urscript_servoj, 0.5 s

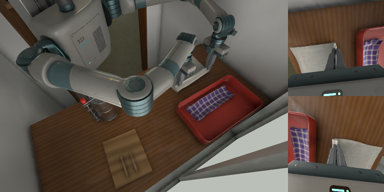R joints 96 -1 -96 89 91 -86 29, 558 125 855, 8 -4 -100, -87 49 -9, 3. L joints 94 48 -94 94 90 -83 -74, 663 312 857, 8 -4 -100, 87 -49 9, 4. Torso joints 594. Base. Camera 645 -384 1527, -28 44 -86, 87 49 -3
servoj([1.6680, -0.0146, -1.6773, 1.5562, 1.5831, -1.5045, 0.5077]) # right
rq_move(250) # right
servoj([1.6322, 0.8438, -1.6414, 1.6439, 1.5738, -1.4571, -1.2869]) # left
rq_move(246) # left
set_torso([0.594])
set_base([0.000, 0.000, 0.0000])

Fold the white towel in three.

servoj([1.6993, -0.1458, -1.7495, 1.6740, 1.4850, -1.5386, 0.7601]) # right
rq_move(209) # right
servoj([1.5786, 1.0827, -1.6245, 1.9243, 1.4686, -1.2776, -1.2292]) # left
rq_move(213) # left
